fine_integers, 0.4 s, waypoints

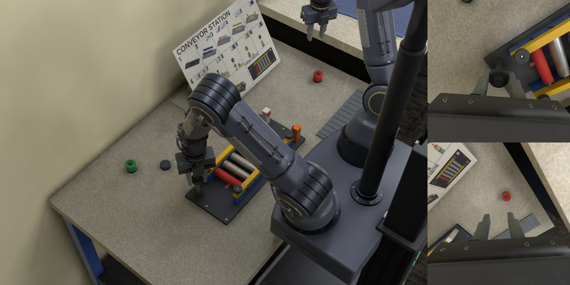R 429 -423 217, 0 0 -100, -55 -84 0, 34. L 407 227 93, 0 0 -100, -59 -81 0, 35. Base. Camera -293 905 1447, 43 -47 -77, -76 -65 -3
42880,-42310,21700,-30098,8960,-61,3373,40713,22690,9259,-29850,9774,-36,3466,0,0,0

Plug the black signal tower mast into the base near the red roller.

42849,-42328,21657,-30094,8960,-58,3373,40656,22683,9207,-29869,9759,3,4766,-13,9,2
